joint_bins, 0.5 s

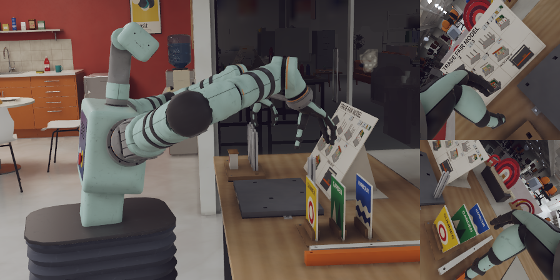R joints 101 105 -74 111 122 -76 41, 479 -367 1135, 0 0 -100, 98 20 0, 81, tips 13 -10 103, 18 89 104, 3 90 105. L joints 75 64 -39 93 99 -95 56, 600 242 1078, 1 0 -100, -97 26 -1, 44, tips 10 -11 104, 18 -68 106, 4 -68 106. Torso joints 225. Base. Camera -128 -1536 1413, 28 94 -20, 96 -29 -3

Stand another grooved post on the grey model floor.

128 128 128 128 128 128 128 255 128 128 128 128 128 128 128 128 128 89 150 156 109 137 150 69 140 128 128 128 128 128 128 128 128 128 128 128 128 128
